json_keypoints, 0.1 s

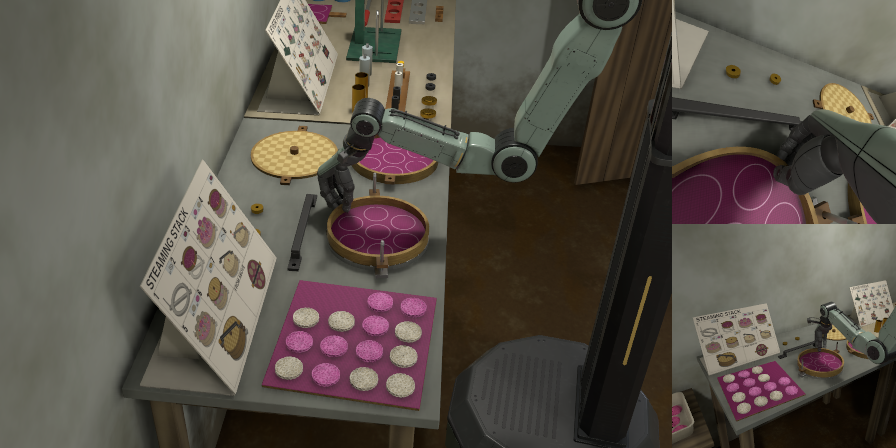R 602 50 40, -26 13 -96, 88 -38 -29, 6, tips 20 49 147, 27 75 149, 5 73 149, -16 69 145. Base. Camera 175 1644 1214, 22 -77 -60, -96 -27 0
{"arm": {"points": [633.4, 34.7, 154.9, 591.0, 55.4, 43.8, 614.0, 45.4, 36.3], "thumb": [20.1, 48.7, 147.2], "index": [27.0, 74.6, 149.0], "middle": [5.1, 73.4, 149.3], "ring": [-16.1, 69.4, 145.2]}, "base": [0.0, 0.0, 0.000]}

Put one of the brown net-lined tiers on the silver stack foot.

{"arm": {"points": [633.6, 34.6, 155.4, 587.9, 56.8, 45.4, 617.3, 44.0, 35.7], "thumb": [20.1, 42.6, 147.7], "index": [27.0, 80.2, 149.0], "middle": [5.1, 78.4, 149.3], "ring": [-16.1, 75.9, 145.2]}}
